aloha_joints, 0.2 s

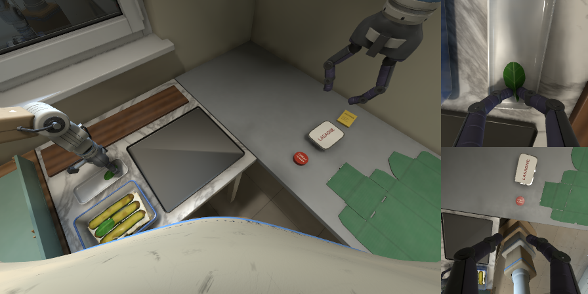R joints 139 30 -126 104 -72 38 -69, 380 -270 390, 0 0 -100, -69 -73 0, 41, tips 0 -29 146, 0 28 147. L joints 73 52 -114 81 -51 -5 -8, 352 427 19, 0 0 -100, 61 79 0, 5, tips 0 12 144, 0 -10 143. Torso joints 591. Base. Head 0 60. Camera 84 1 663, 50 0 -87, 0 -100 0
[1.269, 0.904, -1.989, 1.411, -0.889, -0.093, -0.140, 0.04, 0.000, 0.012, 0.144, 0.000, -0.010, 0.143, 2.434, 0.516, -2.204, 1.821, -1.250, 0.663, -1.208, 0.32, 0.000, -0.029, 0.146, 0.000, 0.028, 0.147, 0.591, 0.000, 0.000, 0.000, -0.001, 1.049]

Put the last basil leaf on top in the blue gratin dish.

[1.270, 0.904, -1.988, 1.413, -0.890, -0.094, -0.139, 0.01, 0.000, 0.010, 0.143, 0.000, -0.008, 0.143, 2.434, 0.516, -2.204, 1.821, -1.250, 0.663, -1.208, 0.32, 0.000, -0.029, 0.146, 0.000, 0.029, 0.147, 0.591, 0.000, 0.000, 0.000, -0.001, 1.047]
